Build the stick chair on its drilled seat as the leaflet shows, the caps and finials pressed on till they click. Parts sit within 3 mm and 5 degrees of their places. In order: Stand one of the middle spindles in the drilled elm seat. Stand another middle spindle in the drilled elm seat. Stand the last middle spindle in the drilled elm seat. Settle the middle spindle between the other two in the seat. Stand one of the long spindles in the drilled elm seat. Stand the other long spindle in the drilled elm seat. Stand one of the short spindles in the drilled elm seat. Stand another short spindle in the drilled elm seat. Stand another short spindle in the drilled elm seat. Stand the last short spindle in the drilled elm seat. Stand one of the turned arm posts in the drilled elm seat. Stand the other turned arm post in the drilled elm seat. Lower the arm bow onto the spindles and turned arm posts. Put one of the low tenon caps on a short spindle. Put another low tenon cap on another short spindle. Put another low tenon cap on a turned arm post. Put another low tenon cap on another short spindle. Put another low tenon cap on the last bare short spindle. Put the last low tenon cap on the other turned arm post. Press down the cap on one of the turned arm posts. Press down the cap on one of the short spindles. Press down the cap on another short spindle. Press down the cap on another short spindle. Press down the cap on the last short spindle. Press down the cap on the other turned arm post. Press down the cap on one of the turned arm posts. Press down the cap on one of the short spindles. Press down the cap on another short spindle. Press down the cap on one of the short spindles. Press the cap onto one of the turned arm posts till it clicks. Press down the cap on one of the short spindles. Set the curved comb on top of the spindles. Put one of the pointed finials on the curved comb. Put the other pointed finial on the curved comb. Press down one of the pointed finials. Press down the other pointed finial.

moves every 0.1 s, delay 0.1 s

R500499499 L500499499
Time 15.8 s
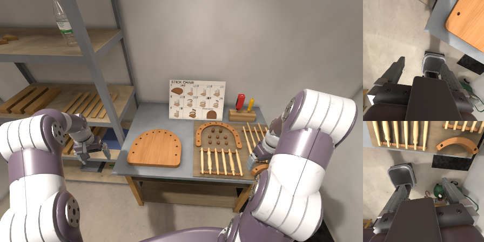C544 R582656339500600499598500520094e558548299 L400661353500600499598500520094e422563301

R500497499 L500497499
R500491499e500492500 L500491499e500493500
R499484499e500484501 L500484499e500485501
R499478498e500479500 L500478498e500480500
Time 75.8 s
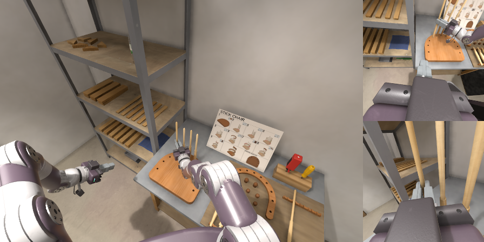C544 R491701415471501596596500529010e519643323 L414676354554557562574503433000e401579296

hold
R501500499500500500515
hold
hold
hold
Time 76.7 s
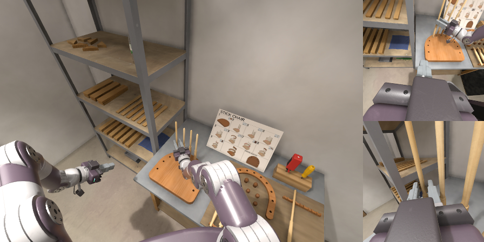C544 R492701413471501596596500529025e519643323 L415676354554557562574503433000e401579296

R524500466495502496500
R534501465492504495500
R542503467490506493500
R547504470489508492500
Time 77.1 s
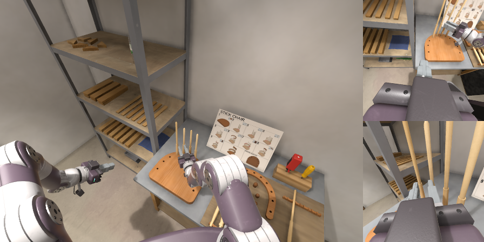C544 R502702400475510596597497526025e523632320 L415676354554557562574503433000e401579296

R549505472488509493500
R551506474487509493500
R552506475487510494500
R553506476487511495500
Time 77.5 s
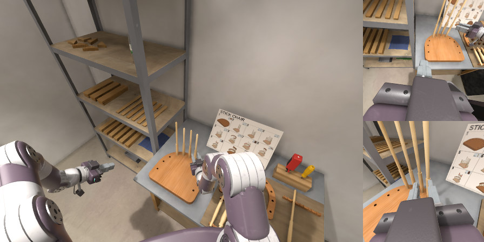C544 R519704388486528595598491517025e531619319 L414676354554557562574503433000e401579296

R553506476486511495500
R554507475486511495500
R553508475486512496500
R553508474486513497500
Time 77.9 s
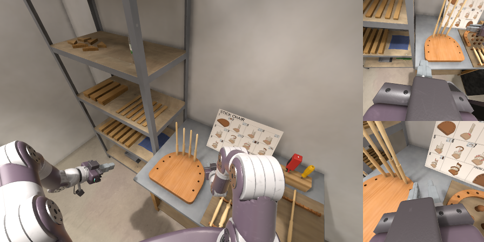C544 R545707375505549587599484503025e541610317 L414676354554557562574503433000e401579297

R553508473486513498500
R552508473485512499500
R552508472485513500500
R551509471486513501500
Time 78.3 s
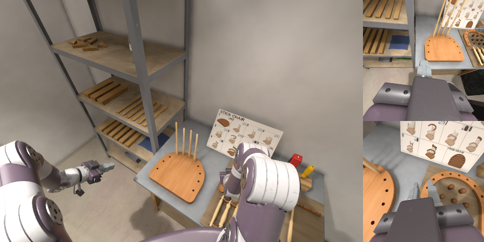C544 R567711364521566572598481489025e553604315 L414676354554557562574503433000e401579297

R550509470486513502500
R549509468485513503500
R548509468486513504500
R547510467487512505500
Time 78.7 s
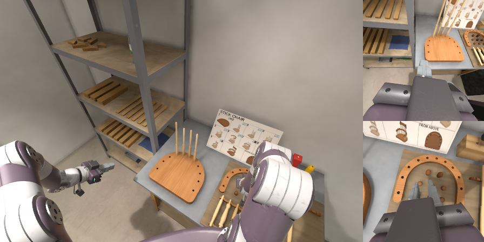C544 R588715351530580551595481475025e566600311 L414676354554557562574503433000e401579297

R546510467487512506500
R546510467487512507500
R545511466488511508500
R544511466489510508500
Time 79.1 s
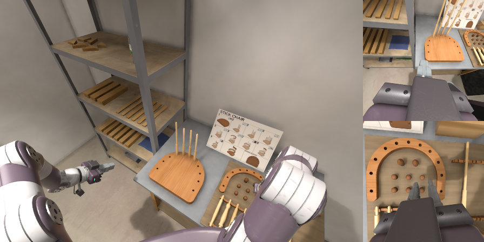C544 R608720337528591530591484462025e579601306 L414676354554557562574503433000e401579297

R545511468489510509500e534510489
R545511469489510509500e537513492
R547511469489509509500e531520489 Le501500501
R546512473488507507500
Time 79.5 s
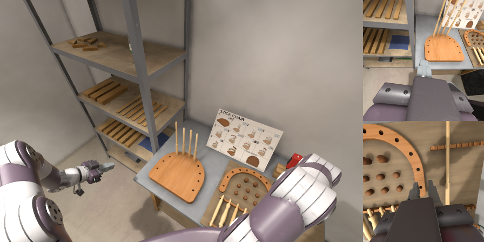C544 R626725323518598511587490451025e594604302 L414675354554557562574503433000e401579297

R539513479489505505500
R525512487492503503500
R512510494496502501500
R505505497
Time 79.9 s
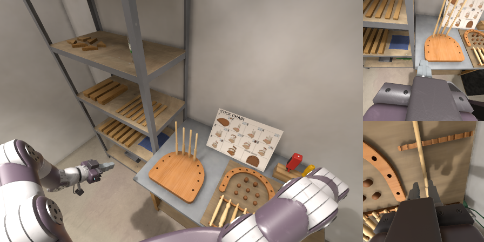C544 R642731315508600496584491446025e601617298 L414674355554558562574503433000e400578297

hold
hold
R499499499
hold
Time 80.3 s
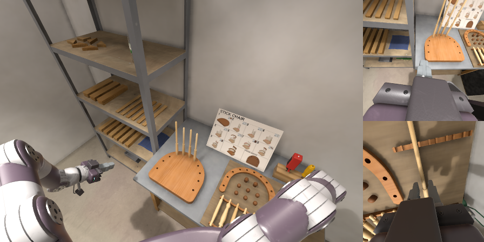C544 R644732314508600495583490445025e602619298 L414675355554557562574503433000e401578297

hold
R499499499
R498499499
hold
hold
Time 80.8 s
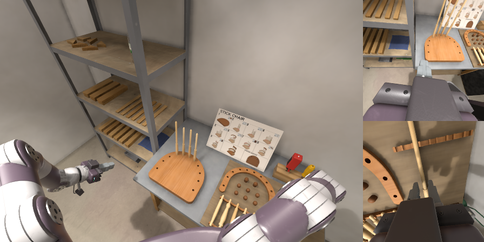C544 R643732314509599495583490445025e602619298 L414675355554557562574503433000e401578297

hold
R500508498
R501518497
R501520498500499500500
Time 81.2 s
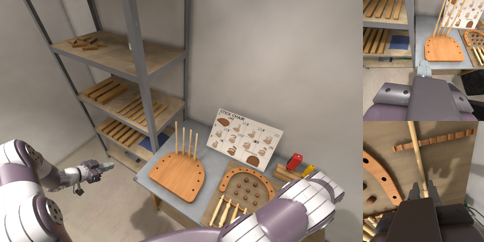C544 R644735314508599494583490445025e602621298 L414675355554557562574503433000e401578297

R501516498
R500508498
R500501499
hold
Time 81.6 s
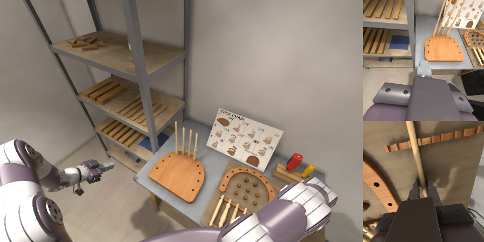C544 R644741314508600494584490446025e602629297 L414675355554558562574503433000e400578297

hold
R499499499500500500475
hold
R500499499
hold
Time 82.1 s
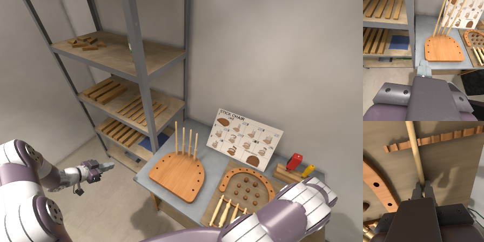C544 R644741314508599494584490446010e602629297 L414675355554557562574503433000e400578297

R499495499
R499487499
R495477502502500499500
R488467507505499497500
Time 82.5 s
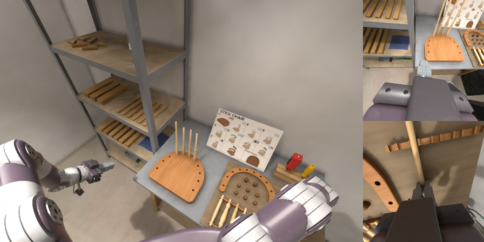C544 R644739314508599494584490446010e602626297 L414675355554558562574503433000e400578297

R478462513508497495500
R469463520511496493500
R463466523512495492500
R461468523512494491500e480460511 Le500500499
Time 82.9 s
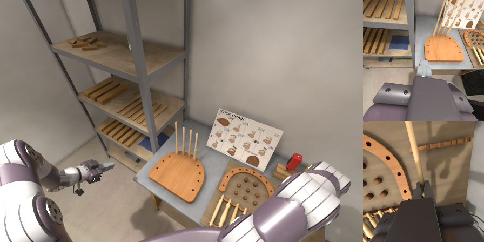C544 R635724320517598507585489448010e597606299 L414675355554557562574503433000e400578297

R460469524511494490500
R458470526511493490500
R458472526513492490500
R457473527514492491500
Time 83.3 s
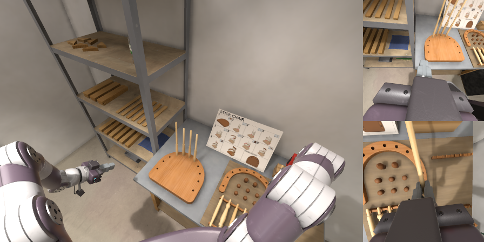C544 R618711331531592525587483454010e586592304 L414676355554557562574503433000e401580297

R456475527515491492500
R456477527515490492500
R457479526516490493500
R457480526516489495500
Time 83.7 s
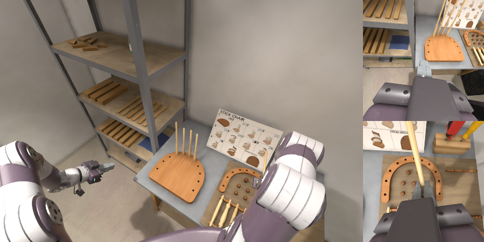C544 R600700343539579547590480461010e573586309 L414676354554557562574503433000e401579297

R457482526516489496500
R456483526517489497500
R456485525517489498500
R457486524517488499500
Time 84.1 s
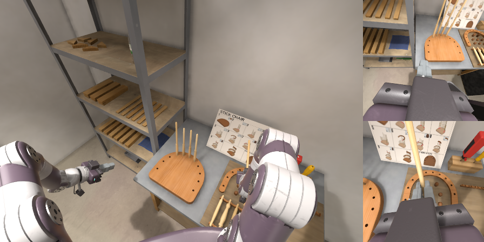C544 R581693355535563570594481470010e561587313 L414676354554557562574503433000e401579297

R457488524517488499500
R456490523517489500500
R456491523516489502500
R456492523516488503500
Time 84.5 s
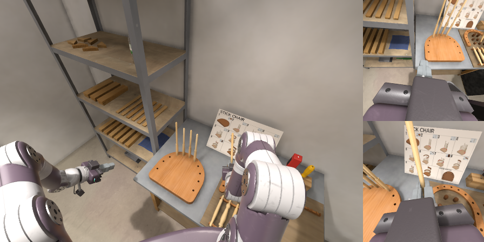C544 R563688366523543587597485481010e550594317 L414676354554557562574503433000e401579296

R456495522516488503500
R456497521516489504500
R456499521516489505500
R457500521516489506500
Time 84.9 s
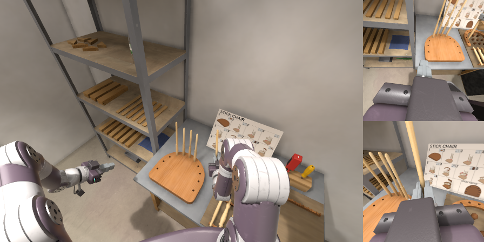C544 R544685376507521598600492495009e540605320 L414676354554557562574503433000e401579296

R463504522513491505500
R473508526508494504500
R484510523504496502500
R493510515
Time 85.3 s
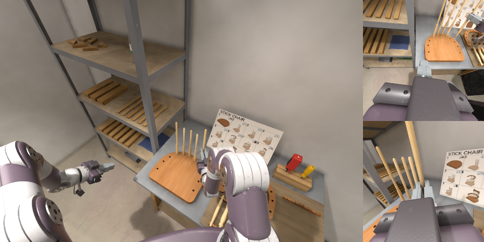C544 R528687388494502600600500506009e533619323 L414676354554557562574503433000e401579296

R499507507500499500500
R501503501
hold
hold
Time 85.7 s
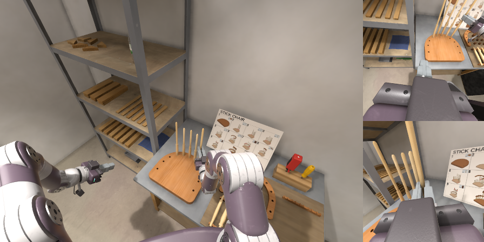C544 R526691392492500600600500508009e532623324 L414676354554557562574503433000e401579296

R500499500
hold
hold
R501499500
hold
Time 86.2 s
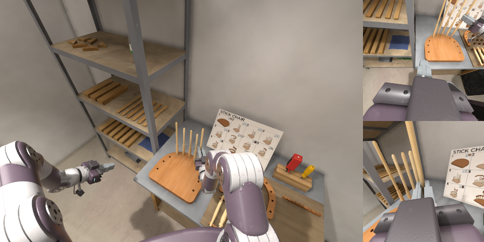C544 R526691392492500600600500508009e532623324 L414676354554557562574503433000e401579296

R501499499
hold
hold
R501503499
R501506499
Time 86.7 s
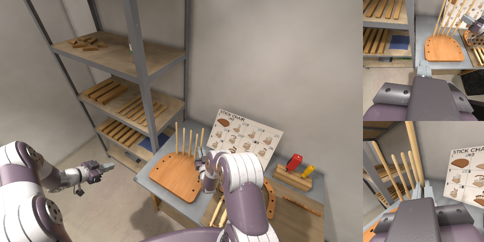C544 R527691392492500600600500508009e532623324 L414676354554557562574503433000e401579296

R500508499
R500510499
R501512499
R501514499
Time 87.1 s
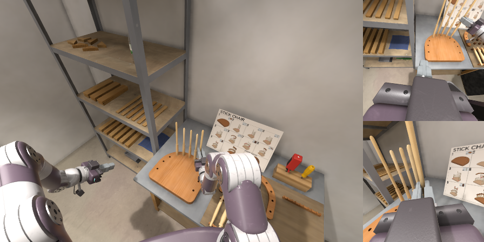C544 R526695392492500600600500508009e532627324 L414676354554557562574503433000e401579296

R501513498
R500510498
R500506499
hold
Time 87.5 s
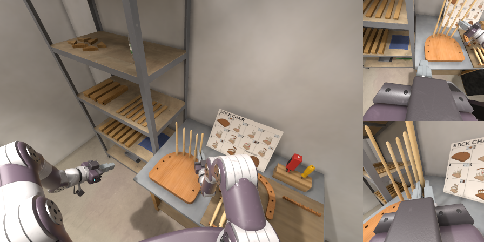C544 R527701392492500600600500508009e532633323 L414676354554557562574503433000e401579296

hold
hold
R501500499499500500518
hold
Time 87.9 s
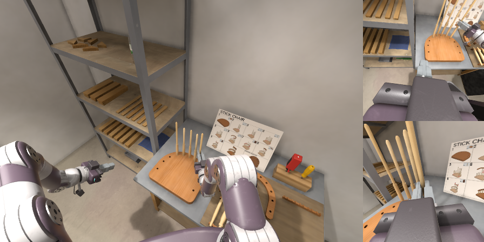C544 R526701393492500600600500508009e532634323 L414676354554557562574503433000e401579296

hold
hold
R501499497
R501499491
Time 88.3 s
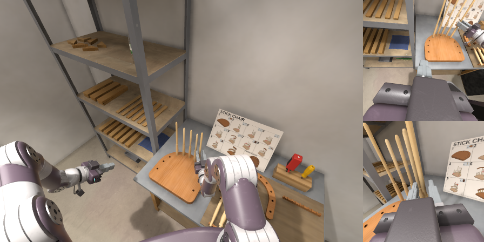C544 R527701392492501600600500508027e532633323 L414676354554557562574503433000e401579296

R503499484
R510499477497502499500
R519500473493504498500
R529501477490506497500
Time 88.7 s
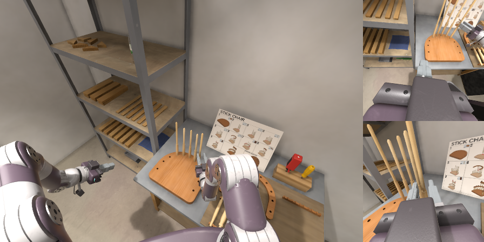C544 R528701386493503600600499507027e533631322 L414676354554557562574503433000e401579296

R537504482487508496500
R541505485485510496500
R542506486484510497500
R541506486484510497500
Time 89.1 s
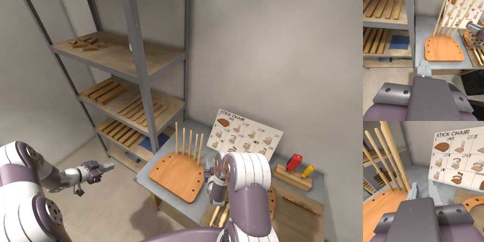C544 R543703377505522597600494496027e540622322 L414676354554557562574503433000e401579296

R541506484484510498500
R541507483484510499500
R540508482483510500500
R540508479483510500500
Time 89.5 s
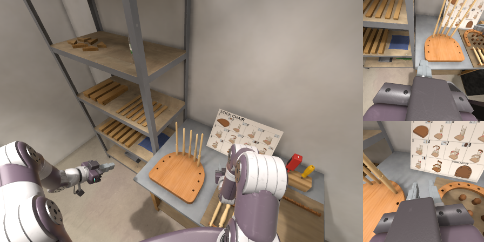C544 R560706370519545587598489484027e550612321 L414676354554557562574503433000e401579296

R539509477483509501500
R537509476483509502500
R536510473483510503500
R535510471483510504500
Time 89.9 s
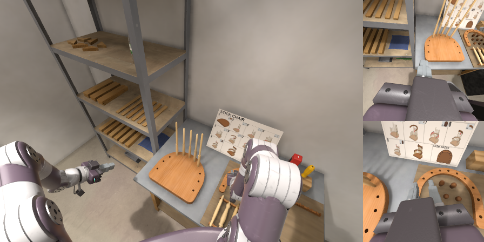C544 R577710360528565570596486474027e560604319 L414676354554557562574503433000e401579296

R534510469484509505500
R531511467484509506500
R529512465484509506500
R526513462484509507500
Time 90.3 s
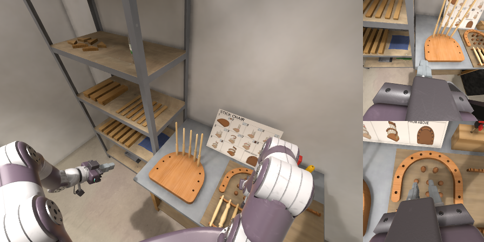C544 R591715346530582548593486465027e571599315 L414676354554557562574503433000e401579296

R523513460485509509500
R520513458486509510500
R516514456486509510500
R509514455486508511500
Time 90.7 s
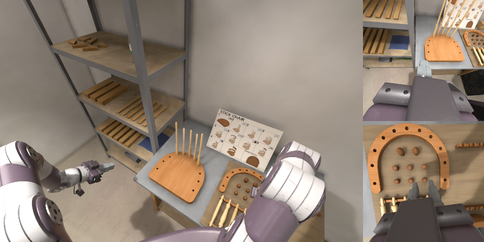C544 R600722329523594526589490456027e582599309 L414676354554557562574503433000e401579296

R502515454487508512500
R496517457489507512500
R492518463491505511500e517515489
R493515476494503507500e512514495
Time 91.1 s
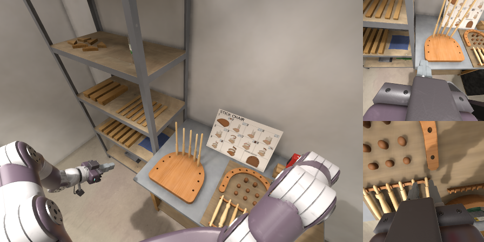C544 R601729310507600506585497448027e591602302 L414676355554557562574503433000e401579297

R496511488497501503500e506511499
R498506495e503506501
hold
hold
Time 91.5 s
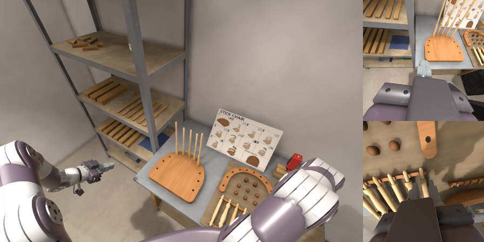C544 R599734304500600500584500446027e595607301 L414675355554557562574503433000e401579296

hold
hold
hold
R500509499
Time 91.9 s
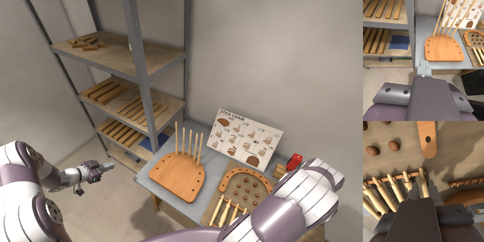C544 R599734304500600500584500446027e595607301 L414675355554557562574503433000e401579297

R500519499
R500520499
R500516499500500500500
R499508499
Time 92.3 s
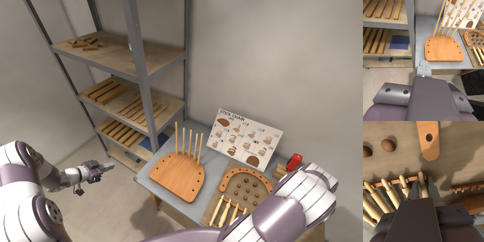C544 R599741304500600500584500446027e595613301 L414675355554557562574503433000e401579296

R499501499
hold
hold
hold
hold
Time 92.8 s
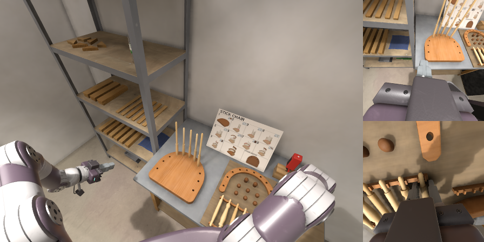C544 R599743304500600500584500446027e595616301 L414675355554557562574503433000e401579296

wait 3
R499499498500500500472
hold
hold
R500500499
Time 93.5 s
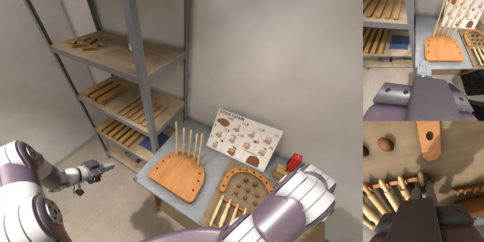C544 R599743304500600500584500446015e595616301 L414675355554557562574503433000e401579297

R500495499
R500487499
R498479504501499499500
R495471514503496497500
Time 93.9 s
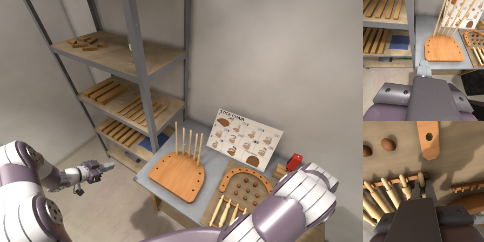C544 R598739304500600500584500446015e595613301 L414675355554557562574503433000e401579296

R491468525505492494500
R485471535507489492500
R480474540509488491500
R476476541511487492500
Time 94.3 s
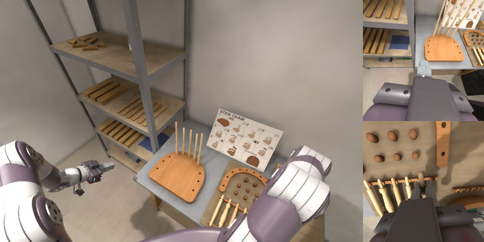C544 R594726316510599509590494457015e587601308 L414675355554557562574503433000e401579297

R473477539512487493500
R470477538512487493500
R468478537513487494500
R466480536514487495500
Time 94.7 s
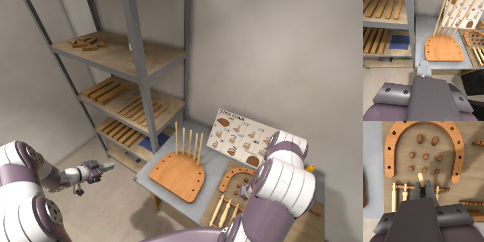C544 R582716334519594528596489473015e573593316 L414675354554557562574503433000e401579296

R463481535514487496500
R462482534514487496500
R460483532515487497500
R458483531516487499500
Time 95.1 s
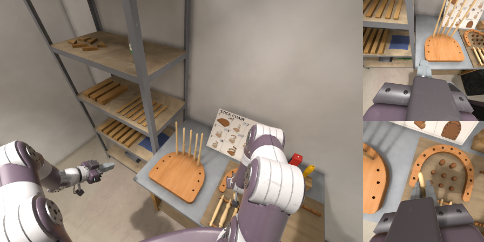C544 R567708349518585550598485489015e558590321 L414675354554557562574503433000e401579296

R457484530516488500500
R456485529516488501500
R454486528516488502500
R453487527516488502500
